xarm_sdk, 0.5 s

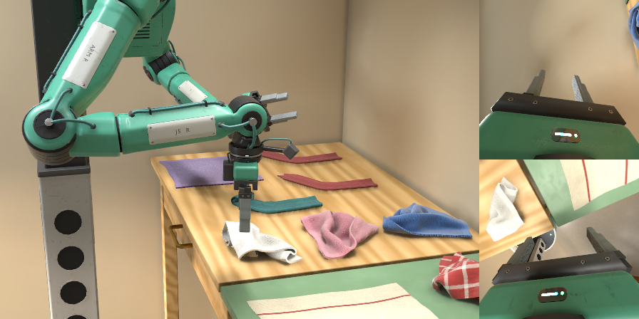R 223 -457 310, -2 1 -100, -25 -97 0, 110. L 468 -13 423, 75 -60 27, 49 24 -84, 56. Base. Camera -136 -1748 846, 25 92 -30, 97 -26 0
right.set_servo_cartesian([223.0, -457.5, 309.6, 180.0, 1.4, -14.6])
right.set_gripper_position(850)
left.set_servo_cartesian([467.9, -12.7, 423.3, -72.4, 28.3, -119.9])
left.set_gripper_position(436)
base.move(0.0, 0.0, 0.0)

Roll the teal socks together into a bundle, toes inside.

right.set_servo_cartesian([223.2, -457.5, 309.6, 180.0, 1.4, -14.6])
left.set_servo_cartesian([485.2, -20.2, 429.8, -43.5, 62.4, -92.5])
base.move(0.1, 0.0, 0.0)
